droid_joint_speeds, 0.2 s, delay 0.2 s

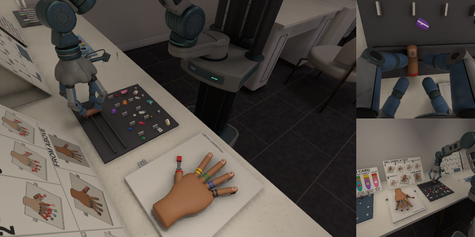R joints 20 -3 31 96 -14 53 -37, 627 -121 60, 3 14 -99, 85 51 10, 41, tips 0 -30 157, 30 0 157, 0 30 157, -30 0 157. Torso joints 539. Base. Camera 860 379 510, -60 -38 -70, -61 79 9

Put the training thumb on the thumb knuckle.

[0.00, -0.02, 0.07, 0.02, 0.07, -0.08, -0.07, 0.74, 0.000, 0.000, 0.000, 0.000, 0.000, 0.000, 0.000, 0.000, 0.000, 0.000, 0.000, 0.000, 0.000, 0.000, 0.000, 0.00]
